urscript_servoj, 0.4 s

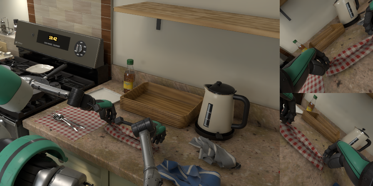R joints 69 75 -55 117 -122 51 -142, 573 -264 963, 27 10 -96, 95 16 28, 0, tips 17 46 121, 22 58 125, 4 54 124, -12 52 122, -28 54 109. L joints 110 25 -98 102 46 -65 82, 586 -49 972, 27 -10 -96, -94 17 -28, 0, tips 16 -46 121, 23 -57 125, 4 -53 124, -12 -51 122, -27 -53 109. Torso joints 200. Base. Camera -308 -752 1638, 77 48 -42, 54 -84 4
servoj([1.2003, 1.3144, -0.9533, 2.0439, -2.1298, 0.8826, -2.4710]) # right
rq_move(255) # right
set_thumb([0.017, 0.046, 0.121]) # right
set_index([0.022, 0.058, 0.125]) # right
set_middle([0.004, 0.054, 0.124]) # right
set_ring([-0.012, 0.052, 0.122]) # right
set_little([-0.028, 0.054, 0.109]) # right
servoj([1.9244, 0.4281, -1.7149, 1.7880, 0.8004, -1.1392, 1.4324]) # left
rq_move(255) # left
set_thumb([0.016, -0.046, 0.121]) # left
set_index([0.023, -0.057, 0.125]) # left
set_middle([0.004, -0.053, 0.124]) # left
set_ring([-0.012, -0.051, 0.122]) # left
set_little([-0.027, -0.053, 0.109]) # left
set_torso([0.200])
set_base([0.000, 0.000, 0.0000])

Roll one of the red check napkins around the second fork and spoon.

servoj([1.1378, 1.4087, -0.9631, 2.1368, -2.1954, 0.7905, -2.3858]) # right
set_thumb([0.019, 0.067, 0.110]) # right
set_index([0.020, 0.044, 0.119]) # right
set_middle([0.005, 0.049, 0.121]) # right
servoj([1.9036, 0.4489, -1.7293, 1.8769, 0.7131, -1.1762, 1.5106]) # left
set_thumb([0.019, -0.067, 0.110]) # left
set_index([0.020, -0.040, 0.118]) # left
set_middle([0.004, -0.048, 0.121]) # left
